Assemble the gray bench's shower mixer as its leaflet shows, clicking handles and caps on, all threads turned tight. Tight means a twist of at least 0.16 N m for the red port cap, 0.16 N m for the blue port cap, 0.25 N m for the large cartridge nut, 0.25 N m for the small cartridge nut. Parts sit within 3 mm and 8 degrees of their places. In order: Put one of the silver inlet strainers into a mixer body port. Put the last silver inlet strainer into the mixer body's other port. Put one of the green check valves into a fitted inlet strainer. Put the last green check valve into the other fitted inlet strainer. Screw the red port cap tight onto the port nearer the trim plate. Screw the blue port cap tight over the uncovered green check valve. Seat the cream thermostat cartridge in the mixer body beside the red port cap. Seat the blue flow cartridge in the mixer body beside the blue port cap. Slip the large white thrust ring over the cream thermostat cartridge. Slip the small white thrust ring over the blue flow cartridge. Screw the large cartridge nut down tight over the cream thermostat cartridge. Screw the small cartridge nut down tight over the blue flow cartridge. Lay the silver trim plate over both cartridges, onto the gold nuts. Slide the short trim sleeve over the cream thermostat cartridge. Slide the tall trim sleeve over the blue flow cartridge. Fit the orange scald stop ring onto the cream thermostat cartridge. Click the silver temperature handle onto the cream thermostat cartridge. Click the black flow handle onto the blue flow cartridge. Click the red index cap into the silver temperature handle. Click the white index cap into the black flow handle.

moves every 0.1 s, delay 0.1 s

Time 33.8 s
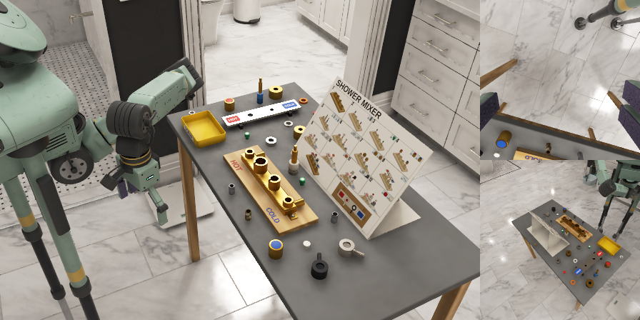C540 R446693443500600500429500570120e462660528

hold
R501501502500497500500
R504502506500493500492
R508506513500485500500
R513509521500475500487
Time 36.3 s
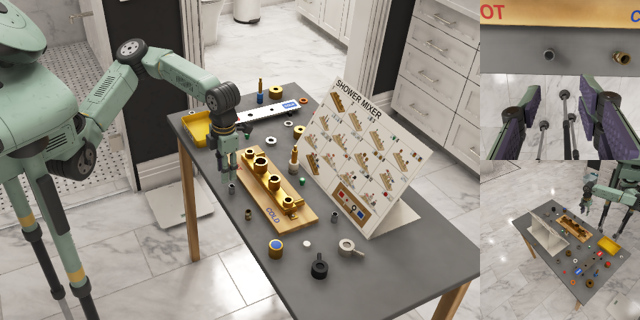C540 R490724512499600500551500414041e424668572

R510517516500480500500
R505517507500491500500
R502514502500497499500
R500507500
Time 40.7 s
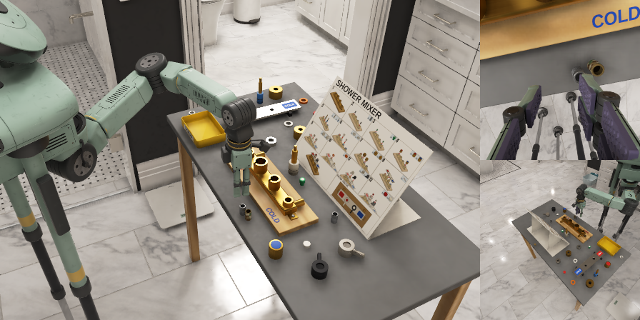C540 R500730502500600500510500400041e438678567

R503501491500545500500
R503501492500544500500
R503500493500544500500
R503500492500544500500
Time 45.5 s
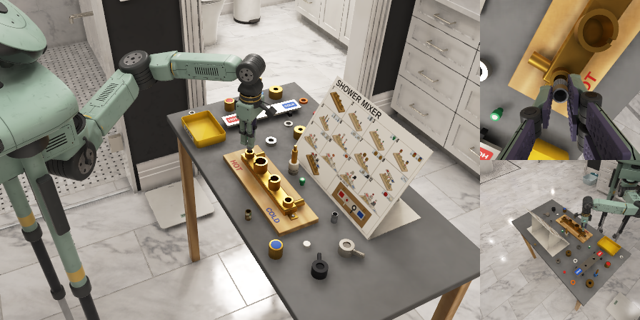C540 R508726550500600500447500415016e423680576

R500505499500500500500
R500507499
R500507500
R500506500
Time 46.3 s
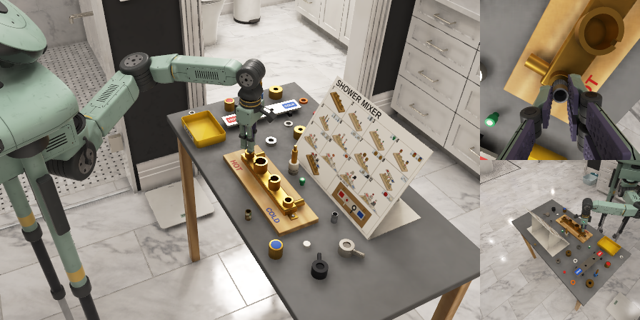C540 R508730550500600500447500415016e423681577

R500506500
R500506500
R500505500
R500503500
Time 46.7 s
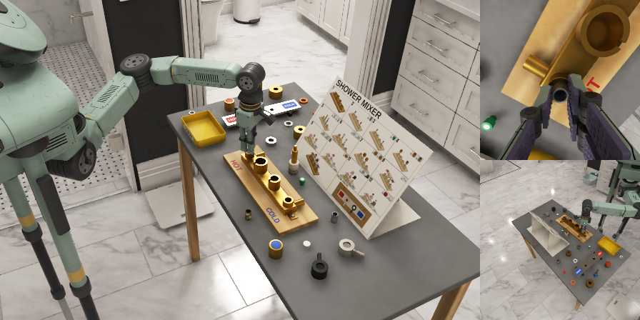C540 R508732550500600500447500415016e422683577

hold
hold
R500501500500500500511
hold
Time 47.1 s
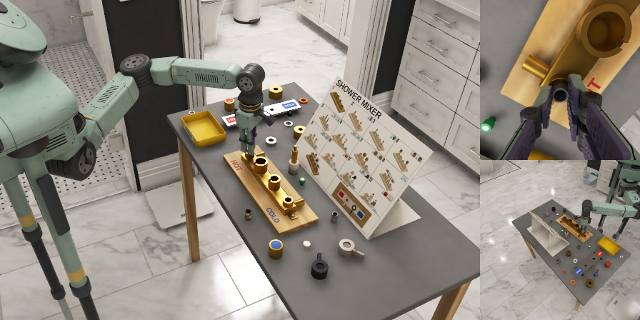C540 R508733550500600500447500415016e422683577

hold
hold
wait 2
R500492500
R500481500
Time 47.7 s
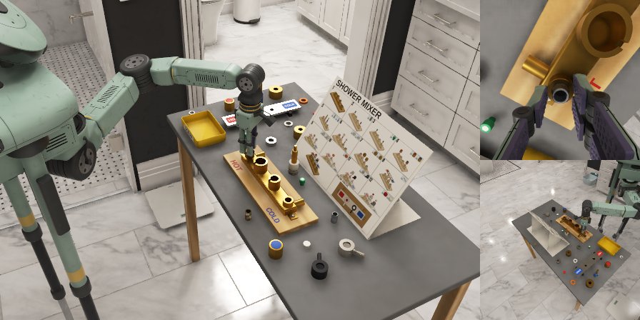C540 R508733550500600500447500415027e422683577

R500465500
R500454500
R500447500
R500449500
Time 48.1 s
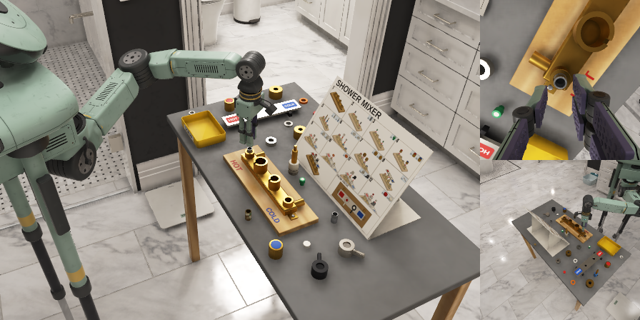C540 R508718550500600500447500415027e423674574

R500460500
R500473500
R500487500
hold
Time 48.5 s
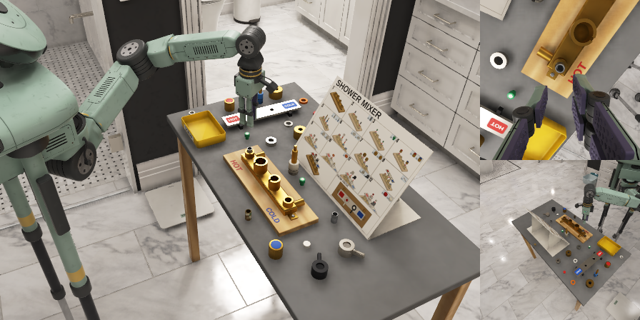C540 R508704550500600500447500415027e424668572

hold
hold
B503500500
B512498500
B525497500
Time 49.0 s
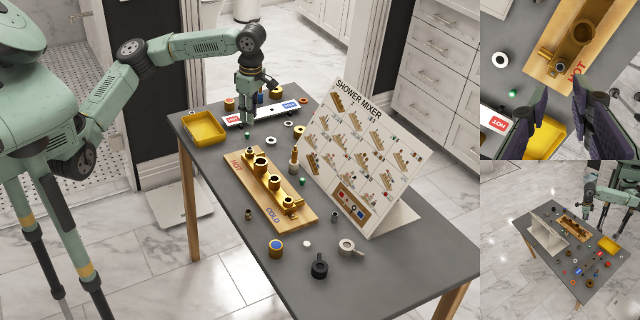C540 R508702550500600500447500415027e424668572

B540495500
B551494500
B560492500
B564492500
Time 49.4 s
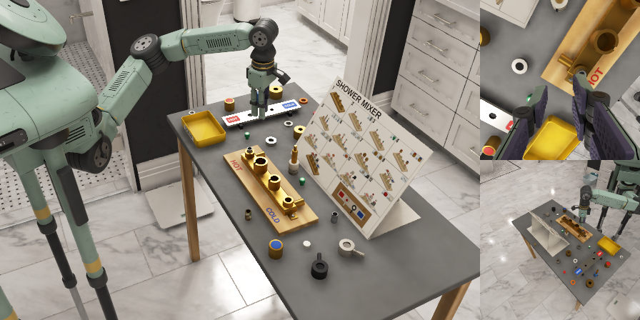C540 R522702561500600500447500415027e440668584

B568492500
B566492500
B561492501
B553493501
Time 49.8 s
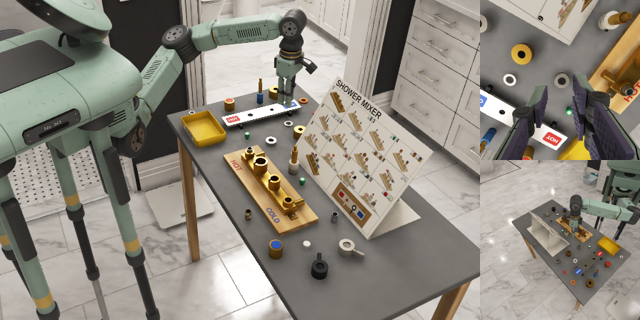C540 R543703578500600500447500415027e462668601

B543495500
B532496500
B519498500
hold
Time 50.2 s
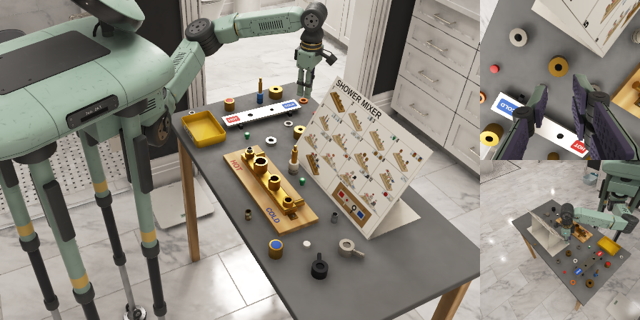C540 R556703588500600500447499415027e472668609

hold
hold
hold
hold
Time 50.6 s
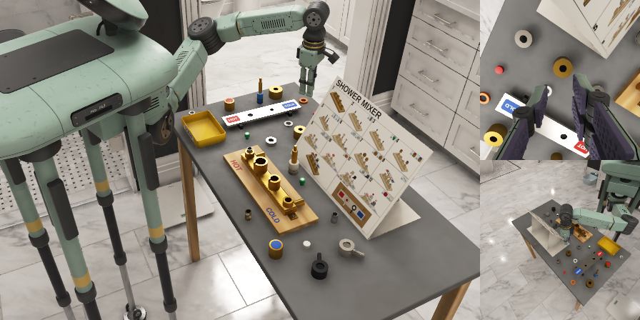C540 R556702588500600500447500415027e473668610

hold
hold
R500492499
R500485496500501500500
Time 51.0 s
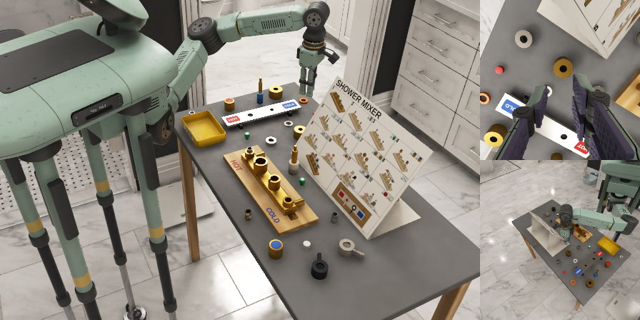C540 R557702589500600500447500415027e473667610

R499485485500503500500
R498493473500506500500
R498504458500509500500
R497512447500511500500
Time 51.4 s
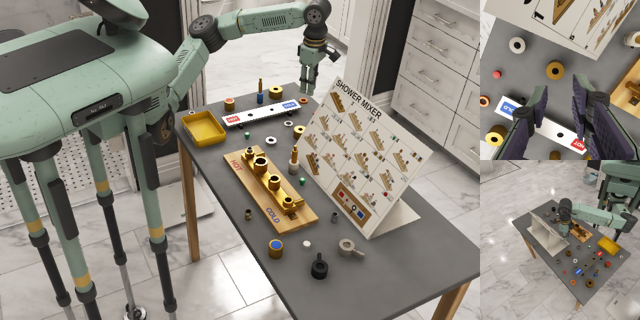C540 R556698579500600500441500419027e475665608

R497518441500512500500
R497519441500512500500
R499519441499513500500
R501518441499513500503
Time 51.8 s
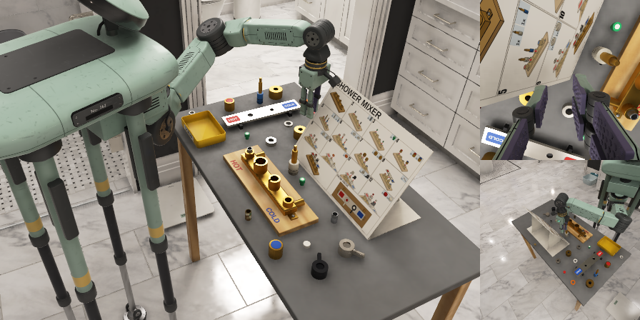C540 R555706554500600500428501431027e483667604

R503519441499513501500
R505519440500512500504
R508518442500512500500
R510518442499512500500
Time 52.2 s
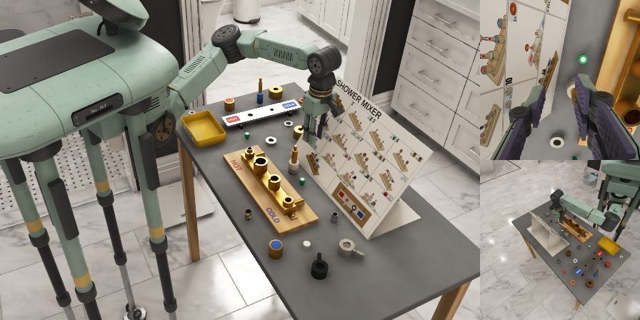C540 R556712533500600501418500443032e492668597

R513519442499513500503
R515519443500513500506
R517518442500513499500
R517518444499512499500
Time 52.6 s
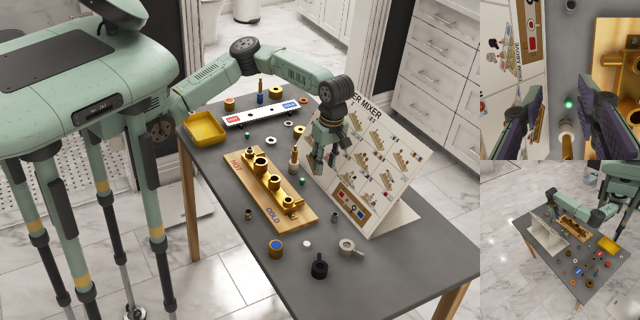C540 R563721507499600501408500461038e510672578

R515519449499511499500
R513520458499509499500
R509520473500506499500
R504519488500503500503
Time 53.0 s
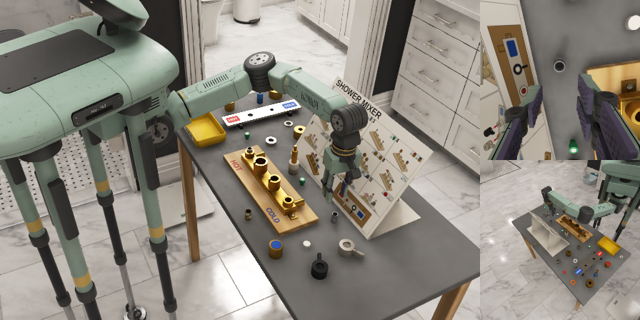C540 R567729489500600501404500473038e518676564

R501512498499501500503
R501504501499500499503
R501500501
hold
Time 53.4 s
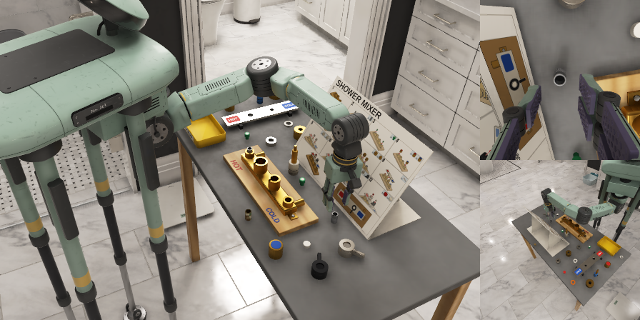C540 R568732488500600500403500474041e518678564

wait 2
R500505500500500500497
R500511499500500500491
R500519498
R500522498500500500492
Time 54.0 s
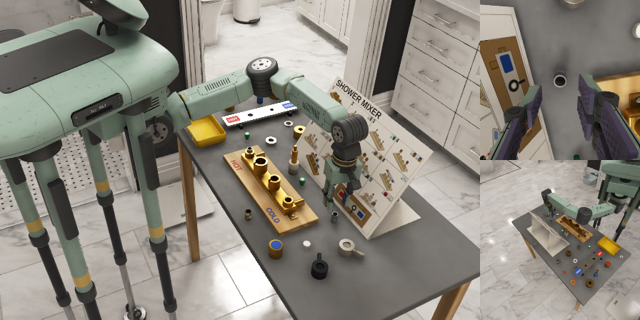C540 R568734488500600500403500474037e519679564

R500521499
R500515500
R500508499
hold
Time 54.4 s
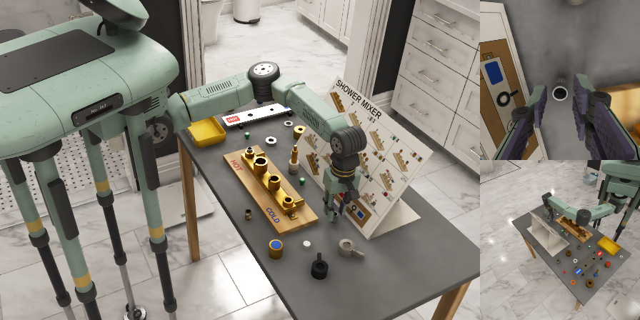C540 R568742488500600500403500474029e519683564

R500500500
R500499500500500500484
hold
R500500500
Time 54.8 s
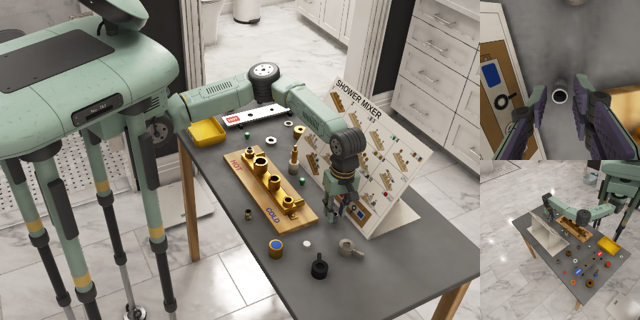C540 R568743488500600500403500474026e519683564

hold
hold
hold
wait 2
R499493501
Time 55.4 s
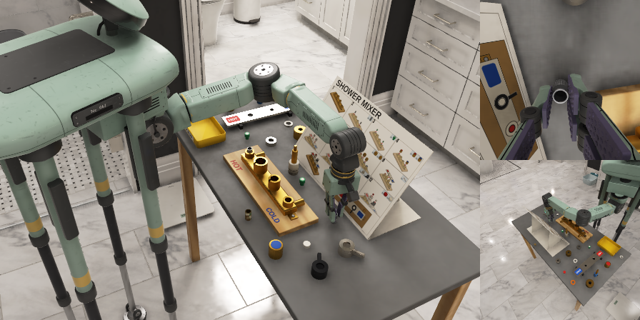C540 R568742488500600500403500474016e519683564

R496484501500501500500
R484475503500503500500
R471472506500506500500e491488516
R458470509500509500500
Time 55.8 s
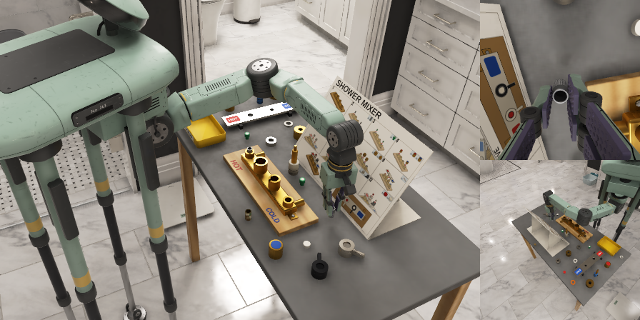C540 R564736489500600500403500477016e518680566

R453470510500511501500
R450469510501511501500
R454473510501510502500
R461485508500509502500
